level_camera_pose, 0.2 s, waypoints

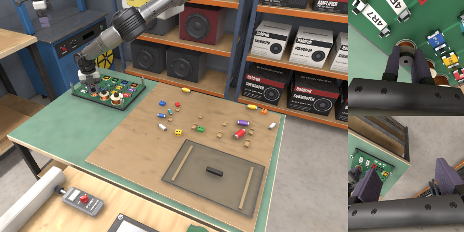R -656 447 1255, 0 100 0, -32 1 95, 94. L -408 694 1005, 0 100 0, 96 0 29, 23. Base. Camera 744, 0 66 75, 100 0 0
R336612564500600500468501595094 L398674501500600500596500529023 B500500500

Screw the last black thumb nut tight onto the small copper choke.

L398674501500600500598500479000
